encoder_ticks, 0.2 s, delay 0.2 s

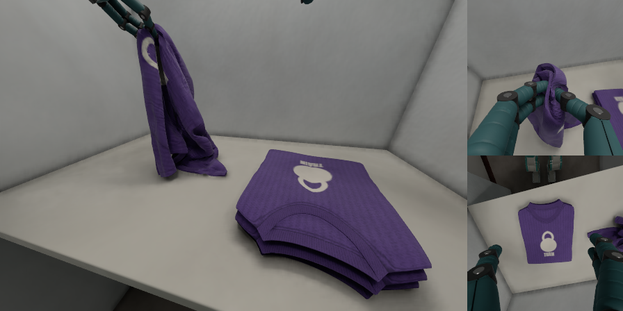R joints 108 34 -54 82 100 -113 -15, 440 -12 370, 1 0 -100, 0 100 0, 126, tips 0 -75 146, 12 74 147, -12 74 147. L joints 60 106 -39 104 -91 45 -67, 552 454 388, 81 -6 -58, -8 -100 -1, 4, tips 0 18 145, 12 -2 145, -12 -3 146. Torso joints 481. Base. Head 25 25. Camera 192 39 269, 82 38 -42, 42 -91 0
3276,2434,1433,2978,3191,766,1880,126,0,-75,146,12,74,147,-12,74,147,2727,3249,1609,3232,1012,2561,1286,4,0,18,145,12,-2,145,-12,-3,146,481,0,0,2048,2331,2332

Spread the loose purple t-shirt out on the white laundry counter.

3276,2434,1433,2978,3191,766,1881,126,0,-75,146,12,74,147,-12,74,147,2765,3274,1659,3279,931,2582,1422,0,0,-12,128,12,20,132,-12,20,132,481,0,0,2048,2331,2332
